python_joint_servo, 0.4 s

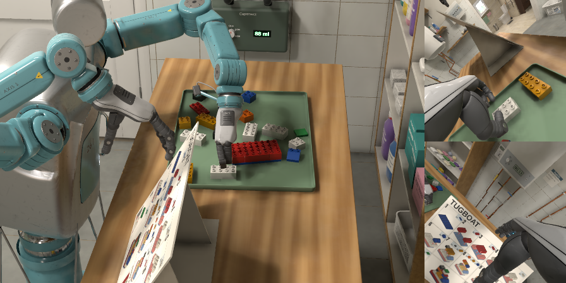R joints 52 124 5 113 123 -81 22, 369 -392 321, 0 0 -100, 100 0 0, 96, tips 15 -12 123, 21 106 124, 4 106 125. L joints 117 24 -103 98 111 -45 -20, 497 -23 44, 0 0 -100, -6 100 0, 14, tips 18 -27 106, 17 -67 107, 6 -44 74. Torso joints 170. Base. Camera 619 -1457 1036, -9 84 -54, 100 10 -1
right.servo_j([0.902, 2.161, 0.086, 1.980, 2.145, -1.407, 0.389])
right.gripper.move(0.096)
right.move_thumb(0.015, -0.012, 0.123)
right.move_index(0.021, 0.106, 0.124)
right.move_middle(0.004, 0.106, 0.125)
left.servo_j([2.041, 0.416, -1.793, 1.716, 1.943, -0.789, -0.341])
left.gripper.move(0.014)
left.move_thumb(0.018, -0.027, 0.106)
left.move_index(0.017, -0.067, 0.107)
left.move_middle(0.006, -0.044, 0.074)
torso.move(0.170)
base.move(0.000, 0.000, 0.000)

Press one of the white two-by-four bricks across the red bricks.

left.servo_j([2.000, 0.411, -1.813, 1.714, 1.902, -0.756, -0.341])
left.move_thumb(0.017, -0.027, 0.107)
left.move_middle(0.007, -0.044, 0.075)
